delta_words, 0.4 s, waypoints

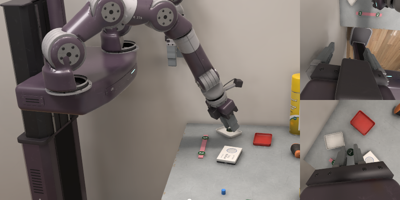R 235 708 1489, 39 88 27, 55 1 -83, 24. L 63 494 1611, 0 100 0, -33 0 -94, 94. Camera 1578, -2 37 93, 100 6 0

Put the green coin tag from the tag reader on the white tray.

R right 5 down 17 away 73 ccw 6 tipright 2 close 5 L right 0
